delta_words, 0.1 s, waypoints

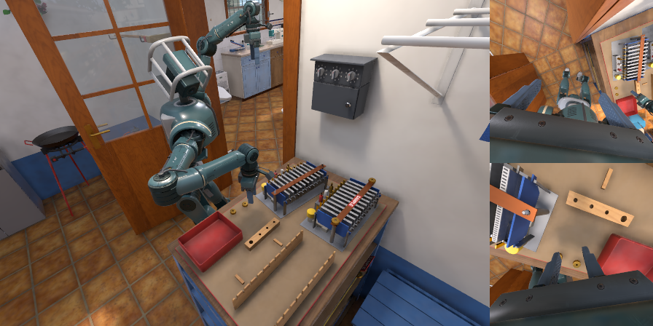R -28 649 694, 0 100 0, -26 1 -97, 41. L 29 235 1233, 0 100 0, 14 0 -99, 110. Base. Camera 1683, -5 57 82, 100 9 0

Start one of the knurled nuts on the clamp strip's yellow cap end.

R left 23 down 18 near 11 ccw 14 L right 0 B499500500
